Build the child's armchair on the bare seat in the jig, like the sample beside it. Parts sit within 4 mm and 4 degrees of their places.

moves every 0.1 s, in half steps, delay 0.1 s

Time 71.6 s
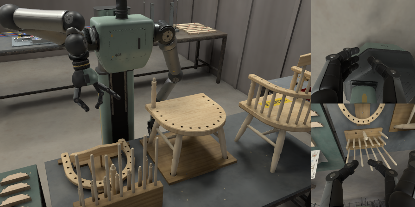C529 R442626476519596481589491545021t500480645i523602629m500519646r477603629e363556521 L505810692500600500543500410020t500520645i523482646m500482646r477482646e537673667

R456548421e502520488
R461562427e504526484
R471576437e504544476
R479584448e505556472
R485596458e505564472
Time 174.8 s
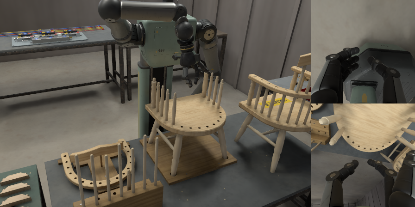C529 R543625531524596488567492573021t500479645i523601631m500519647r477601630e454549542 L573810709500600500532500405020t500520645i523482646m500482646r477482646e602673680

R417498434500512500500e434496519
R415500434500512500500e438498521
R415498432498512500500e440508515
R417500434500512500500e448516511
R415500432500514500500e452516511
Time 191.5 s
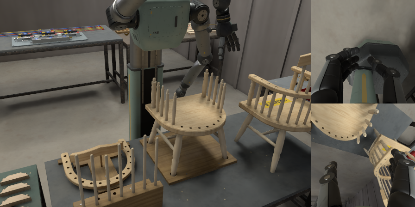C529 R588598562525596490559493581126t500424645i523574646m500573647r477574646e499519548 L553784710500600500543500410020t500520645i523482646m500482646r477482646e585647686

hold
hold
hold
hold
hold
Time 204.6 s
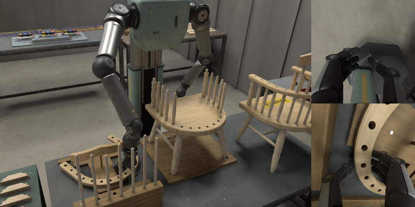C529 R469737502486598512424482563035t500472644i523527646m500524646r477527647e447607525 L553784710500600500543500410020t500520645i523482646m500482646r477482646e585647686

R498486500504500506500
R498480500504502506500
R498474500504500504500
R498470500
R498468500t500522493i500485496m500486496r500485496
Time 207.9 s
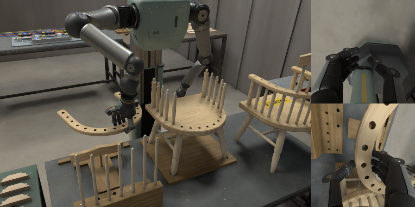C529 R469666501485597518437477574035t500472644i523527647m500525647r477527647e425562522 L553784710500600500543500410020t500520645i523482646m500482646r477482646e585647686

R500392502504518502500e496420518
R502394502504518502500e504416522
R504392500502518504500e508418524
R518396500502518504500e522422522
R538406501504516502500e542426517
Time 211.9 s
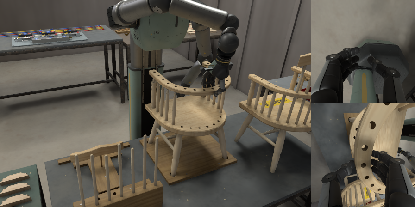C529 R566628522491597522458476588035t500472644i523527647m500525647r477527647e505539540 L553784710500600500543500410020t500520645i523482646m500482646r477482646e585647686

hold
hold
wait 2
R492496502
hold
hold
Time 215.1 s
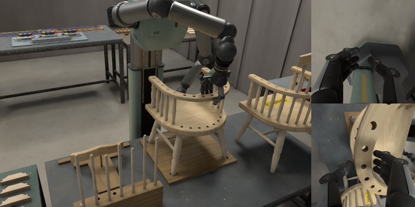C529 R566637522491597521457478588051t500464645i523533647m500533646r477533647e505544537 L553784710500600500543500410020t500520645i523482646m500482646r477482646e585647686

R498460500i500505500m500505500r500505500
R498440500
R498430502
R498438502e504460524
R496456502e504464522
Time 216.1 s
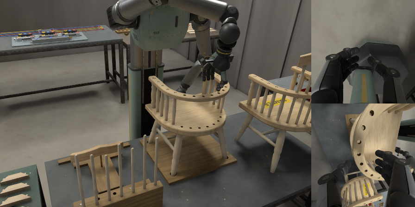C529 R566619522491597521457478588059t500461645i523537647m500538646r477538647e504532543 L553784710500600500543500410020t500520645i523482646m500482646r477482646e585647686

hold
Rt500498501i500504501m500502501r500504501
Rt500489503i500515501m500511502r500515501
Rt500476503i500544495m500524502r500544495
Rt500470501i500549491m500531500r500548491
Rt500475498i500548482m500525498r500548482
Ri500525487m500516497r500525487
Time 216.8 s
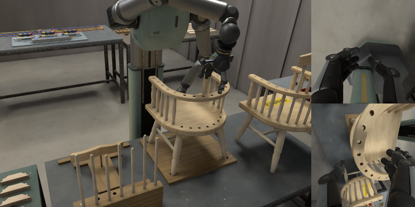C529 R566619522491597521457478588098t500442648i523573646m500558649r477573646e504532543 L553784710500600500543500410020t500520645i523482646m500482646r477482646e585647686

Rt500490497i500513491r500513491
Rt500493498i500507495r500507495
Rt500496499i500505496m500501500
Rr500503497
B498500496
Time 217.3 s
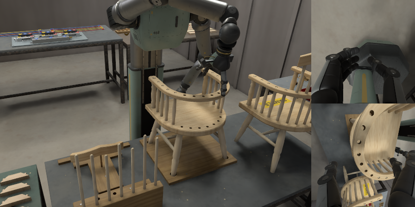C529 R566619522491597521457478588126t500425645i523602630m500574646r477602630e504532543 L553784710500600500543500410020t500520645i523482646m500482646r477482646e585647686

Ri500502498 B491502483
B482504466
Rr500502498 B473506451
B468507442
Rr500502498 B466507436
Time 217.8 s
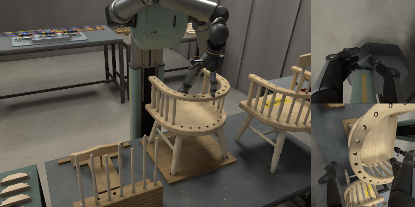C529 R553620523493597522466477591126t500425645i523601631m500574647r477598633e493532550 L557784712500600500535500406020t500520645i523482646m500482646r477482646e587647685

Ri500503497 B467507437
B470507444
Rr500503498 B477506457
B486503472
Rr500504497
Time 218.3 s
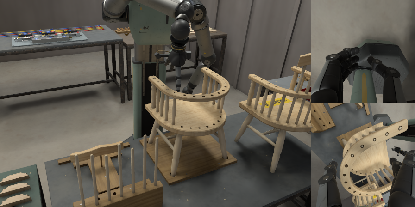C529 R522619533498597522486478597126t500425645i523601631m500574647r477596635e470533570 L567784715500600500514500401020t500520645i523482646m500482646r477482646e591647682

Rr500505496
hold
hold
hold
hold
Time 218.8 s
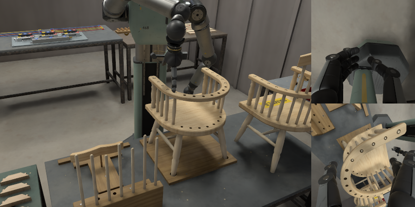C529 R520620532499597523488477597126t500425645i523601631m500574647r477602630e468533572 L568784714500600500512500401020t500520645i523482646m500482646r477482646e591647681

hold
hold
hold
hold
R496496498496496502500t500502500i500502498m500498500
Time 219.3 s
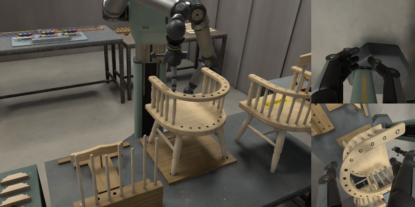C529 R520619533498597522488478597126t500425645i523601631m500574647r477603629e468532572 L568784715500600500512500401020t500520645i523482646m500482646r477482646e591647681

R492494492492490504500t500506500m500494500
R490492486486482506500t500509500m500491500
R488490482482478506500t500510500m500490500
R486488478480474508500t500510500m500490500
R484488476480472510500t500508500m500489500
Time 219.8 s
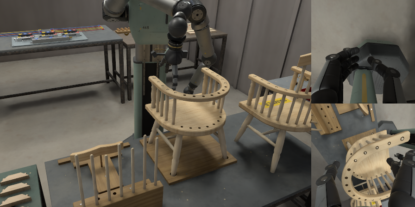C529 R518618529493599512477486596114t500433645i523600632m500565647r477603629e470529574 L568784715500600500512500401020t500520645i523482646m500482646r477482646e591647681

R485488474478472510500t500507500m500489500
R485490474478472508500t500506500m500489500
R484490476478472508500t500506499m500489499e492490502
R484488476478474510500t500507499m500489500
R484490476478474510500t500507499m500489500
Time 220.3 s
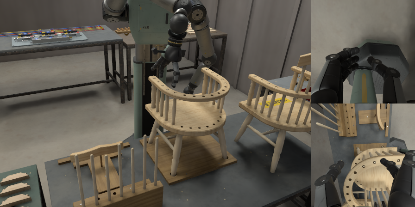C529 R515615521484598489452502588088t500443646i523600632m500549647r477603629e470524577 L568784715500600500512500401020t500520645i523482646m500482646r477482646e591647681

R484490476478472510500t500508499m500488500e486486504
R484490476478472508500t500509500m500488500e478492496
R483492474478472508500t500509500m500488500e478492498
R479494472480472510500t500509500m500488500e476494496
R479496472478472510500t500509500m500488500e472498491
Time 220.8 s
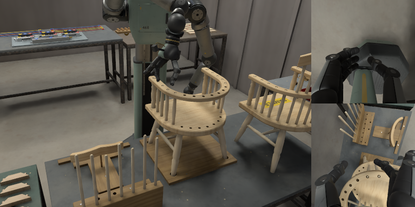C529 R511613513482592464431514571061t500453645i523600632m500533647r477603629e465521578 L568784715500600500512500401020t500520645i523482646m500482646r477482646e591647681

R479498470478472508500t500510500m500495500e472496493
R475500469480472510500t500511500m500495500e474494497
R473502467478472510500t500512500
R473504465478472508500t500512500m500498500e464504489
R469508463478472508500t500502500m500498500e452514481
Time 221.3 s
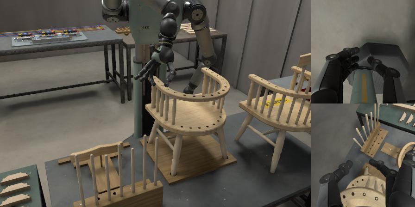C529 R505613503487581442413519546038t500467645i523600632m500522647r477603629e458519576 L568784715500600500512500401020t500520645i523482646m500482646r477482646e591647681

R467512461478472508500t500505499i500501499m500490497r500498502e446522477
R465514459478472510500t500501500i500503497m500500499r500500499e437532473
R463516457478472510500t500505500m500502500e427542471
R461520457478472508500r500500499e417550470
R459522453478472508500t500501500i500503497m500499501e408556476
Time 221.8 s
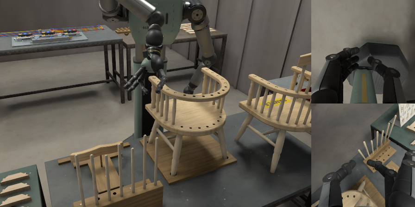C529 R497616492498566425403517518027t500473645i523599632m500518645r477601631e442526570 L568784715500600500512500401020t500520645i523482646m500482646r477482646e591647681

R455526453478472508500t500507498i500501499m500488497r500501499e406560484
R455528453478470508500t500501500i500503497m500501500r500504496e404562492
R453528451478470508500t500502500i500503498r500502498e408562498
R453528449478472508500m500507502e416564504
R457526453480472508500i500504496r500505496e430562507
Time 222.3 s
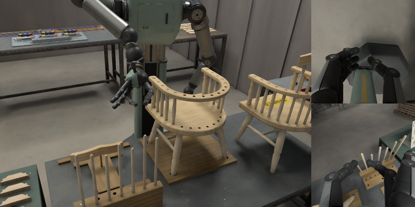C529 R486623478515550415401510488022t500477644i523599633m500517646r477598633e417542566 L568784715500600500512500401020t500520645i523482646m500482646r477482646e591647681

R463522457480474508500e444560507
R473516467484480506500e464546505
R480512480490486504500i500501499e478532504
R494502492494492500500r500502498
hold
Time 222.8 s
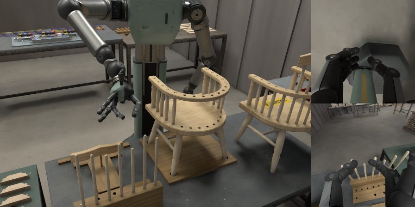C529 R477629467529539412405500469026t500478645i523602629m500521647r477601631e404556568 L568784715500600500512500401020t500520645i523482646m500482646r477482646e591647681

hold
R500498502r500502498
Rr500503497
hold
R502498502
R504498502
hold
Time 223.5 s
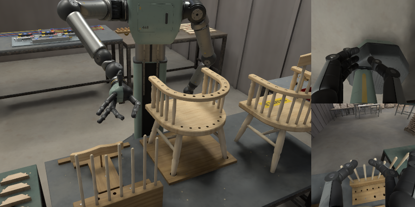C529 R477629466530537412405500468026t500478645i523603629m500521647r477601631e404556568 L568784715500600500512500401020t500520645i523482646m500482646r477482646e591647681

hold
hold
L500502502
R500506502e502510500 L500508502e502510498
R500518502e502522500 L498518500e504520498
R498528502e500532500 L500530500e504530498
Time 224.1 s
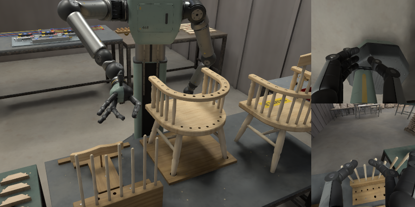C529 R477629466530537412405500468026t500478645i523603629m500521647r477601631e404557568 L568784715500600500512500401020t500520645i523482646m500482646r477482646e590648682

R498534500e502538500 L500538502e500538500
R500546502e502546498 L500548502e494544502
R500550502e504548498 L500550502e490546504
R500546502e502546498 L500548500e492544502
R500540502e502544500 L500542500e498542500
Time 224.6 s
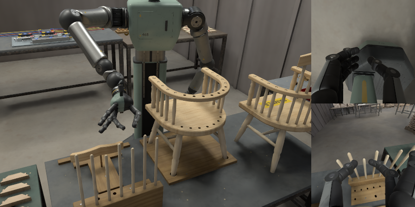C529 R477641466530538412405500468026t500478645i523603629m500521647r477600631e404568567 L568796715500600500512500401020t500520645i523482646m500482646r477482646e589659682

R500536502e500540500 L498540502e500540498
R498538502e500542500 L500542500e500542498
R500536502e500540500 L500538500e504540498
R500538502e502540500 L500538500e502538500
R500536502e502540500 L500538502e502538500
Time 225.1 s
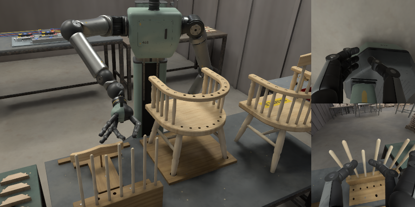C529 R477653466530538412405500468026t500478645i523603629m500521647r477600631e404580567 L568808715500600500512500401020t500520645i523482646m500482646r477482646e588670682

R500538502e502542500 L500540502e500540500
R500536502e500540500 L500538500e502540498
R500538502e502540500 L498540500e502540498
R498538502e500542500 L500540500e502542498
R500538502e500540500 L500540502e502540500
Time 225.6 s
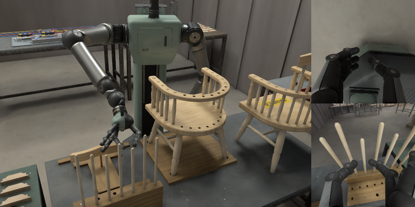C529 R477664466530537412405500468026t500478645i523603629m500521647r477600631e404591567 L568819715500600500512500401020t500520645i523482646m500482646r477482646e588681682

R500538502e502540500 L500540500e502540500
R500538502e502542500 L500540502e502540500
R500538502e500542500 L500540500e502542498
R498538502e500542500 L500540500e502540498
R498536502e500540500 L500538500e506540498
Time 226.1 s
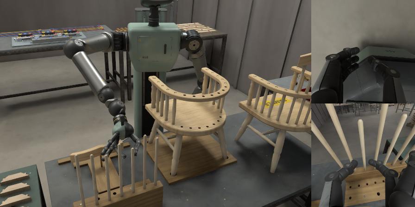C529 R477675466530537412405500468026t500478645i523603629m500521647r477600631e404602567 L568830715500600500512500401020t500520645i523482646m500482646r477482646e589692682

R500528502e500536502 L500530502e516536496
R500518500e500526502 L500520500e514526494
Re500512500 L502510500e506512496
R500500502
hold
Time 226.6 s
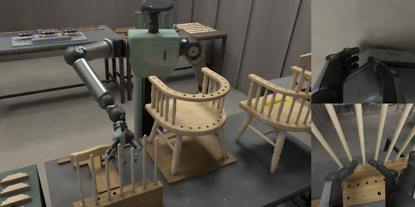C529 R477682466530537412405500468026t500478645i523603629m500521647r477600631e404610568 L568837715500600500512500401020t500520645i523482646m500482646r477482646e591700681

L498500500
hold
hold
R504498490e504512496
R509496474e508524492
R511496462e518524488
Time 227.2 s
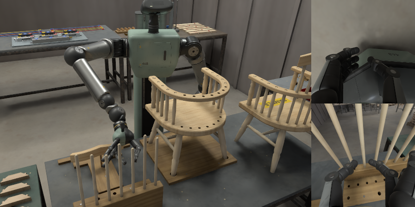C529 R477682466530537412405500468026t500478645i523603629m500521647r477600631e404611567 L568837715500600500512500401020t500520645i523482646m500482646r477482646e591700681

R513496454m500499500r500502498
R515496458500498500500t500503501m500497500
R513498464t500502500i500499501m500495499
R506498478t500499500i500500501m500499500
R502496494t500502500m500497500
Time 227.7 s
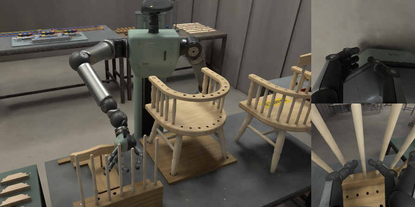C529 R481681454531538413406500467022t500479645i523602629m500519647r477600632e411615564 L568837715500600500512500401020t500520645i523482646m500482646r477482646e591701681

Rt500505500m500496500
Rt500505500m500495500
Rt500505500i500501499m500495500
Rt500505500m500495500
Rt500505500m500495500
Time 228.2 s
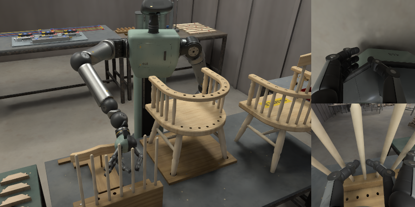C529 R481681453531538413406500467013t500483645i523601631m500514647r477600632e412615564 L568837715500600500512500401020t500520645i523482646m500482646r477482646e591701681

Rt500505500m500495500
R500480502t500502499m500496498
R500456500t500504498i500499500m500491496r500501499
R500426500t500507496i500496504m500486493r500497503
R500402502i500493505m500487494r500494505
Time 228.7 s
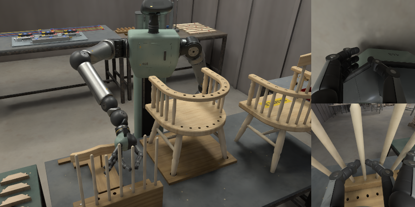C529 R481677453531538413406500467008t500485645i523600631m500511647r477600632e411613564 L568837715500600500512500401020t500520645i523482646m500482646r477482646e591701681

R500386502t500509496i500493505m500487494r500493505
R498386502i500493505r500493505
R492398520t500508497i500493504
R481410544i500493504r500494504
R487414560500496500500i500494504r500494504
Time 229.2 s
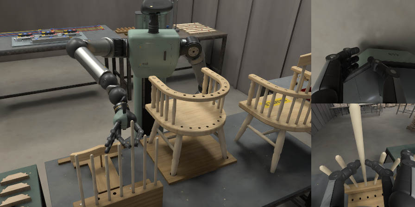C529 R481649454531538413406500467007t500486644i523590639m500510646r477591638e406599569 L568837715500600500512500401020t500520645i523482646m500482646r477482646e591701681

R505418562500490500500i500493504
R531418557500486500500e483456530
R551420547500480502500i500498501r500499500
R563424541500478502500i500498501
R565424539500478500500
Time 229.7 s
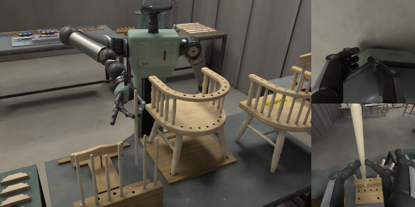C529 R485627470540537416410500457007t500486644i523581644m500510646r477585642e399587578 L568837715500600500512500401020t500520645i523482646m500482646r477482646e591701681

R563424539500476500500r500497501
R563420539500476498500r500496502
R563422539500478498500
R563424541500478500500r500495502
R563424541500476500500e528466507
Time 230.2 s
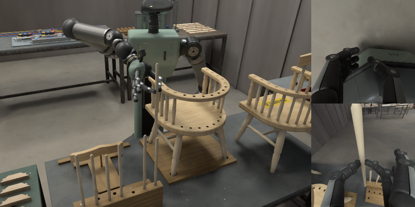C529 R502608479556537426420500440007t500486644i523580644m500510646r477582643e403579580 L568837715500600500512500401020t500520645i523482646m500482646r477482646e591701681

R563420541500476500500
R563420539500476500500
R563424539500478500500
R567424541500478498500
R567430543500478498500
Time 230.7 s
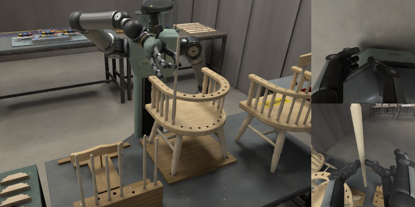C529 R520587490570538440435500424007t500486644i523580644m500510646r477578645e412571582 L568837715500600500512500401020t500520645i523482646m500482646r477482646e591700681

R571440545500480500500
R579452550500482500500
R587466556500484500500
R587480556498488500500
R589490558498490498500
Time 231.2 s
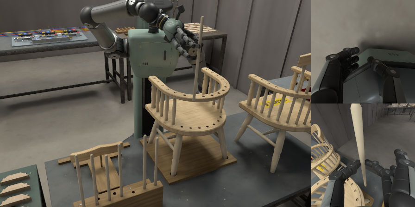C529 R541571503580538454450500413007t500486644i523580644m500510646r477578645e425565582 L568837715500600500512500401020t500520645i523482646m500482646r477482646e591700681

R587498556500492498500
R589502558500492500500
R589502558500494500500
R591500560500494498500
R589500558500492498500
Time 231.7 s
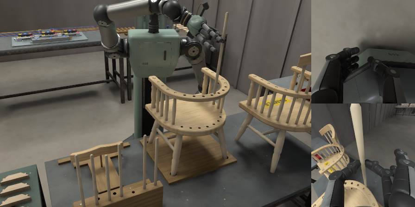C529 R569570520584538462459500409007t500486644i523580644m500510646r477578645e442562583 L568837715500600500512500401020t500520645i523482646m500482646r477482646e591700681

R587500556498492500500
R587502556498492500500
R575500549500494500500
R553500537500496498500
R528498523500496498500
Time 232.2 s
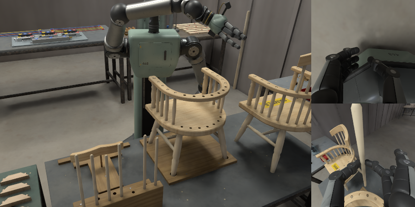C529 R593571535587538468465500406007t500486644i523580644m500510646r477578645e461562586 L568837715500600500512500401020t500520645i523482646m500482646r477482646e591700681

hold
hold
hold
R498498504
hold
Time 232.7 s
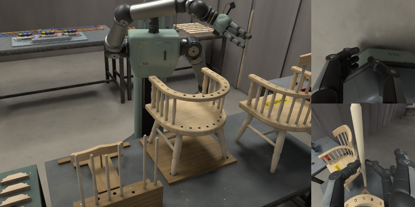C529 R597571538587537469467500406007t500486644i523580644m500510646r477578645e464563587 L568837715500600500512500401020t500520645i523482646m500482646r477482646e591700681

hold
hold
hold
R480498514
R464498523
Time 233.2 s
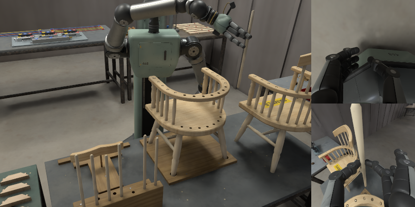C529 R597571538587537469467500406007t500486644i523580644m500510646r477578645e464563587 L568837715500600500512500401020t500520645i523482646m500482646r477482646e591700681

R449494529
R449496529
R459500525
R474504517
R486508510
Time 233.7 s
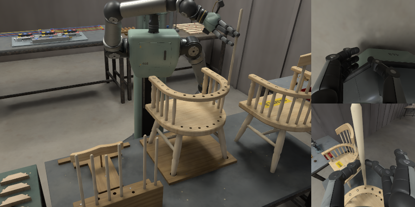C529 R586571544588537469467500406007t500486644i523580644m500510646r477578645e450560586 L568837715500600500512500401020t500520645i523482646m500482646r477482646e591700681

R494512504
R496514502
R496514502
hold
R498500502
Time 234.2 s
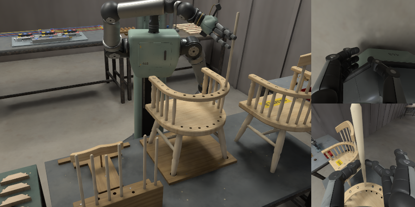C529 R584575545587537469467500406007t500486644i523580644m500510646r477578645e448560585 L568837715500600500512500401020t500520645i523482646m500482646r477482646e591700681

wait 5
R496498502
hold
hold
hold
R498514502
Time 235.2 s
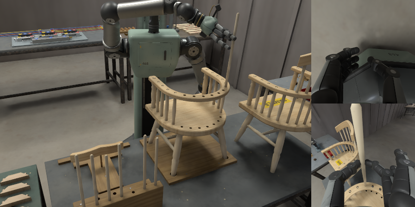C529 R584575545587537469467500406007t500486644i523580644m500510646r477578645e448561585 L568837715500600500512500401020t500520645i523482646m500482646r477482646e591700681

R498532502
R498554502
R498570504e494516484
R498584504498500500500e496522480
R498592504
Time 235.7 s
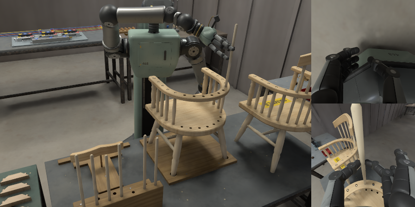C529 R584589545587537469467500406007t500486644i523580644m500510646r477578645e447564582 L568837715500600500512500401020t500520645i523482646m500482646r477482646e591700681

R498584504
R498576504
R498556504
R498536504
R498516504
